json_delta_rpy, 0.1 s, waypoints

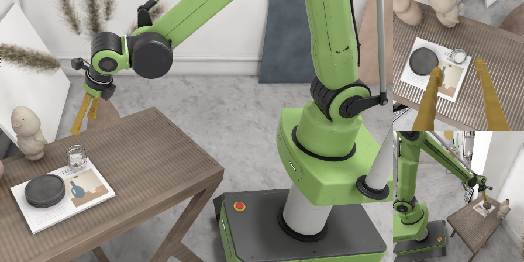R 783 -4 196, 34 -18 -92, -47 -88 0, 64. Camera 615 851 830, -14 -78 -61, -99 13 7

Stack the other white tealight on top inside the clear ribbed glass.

{"arm": {"position": {"x": -1.8, "y": 0.5, "z": 3.6}}}
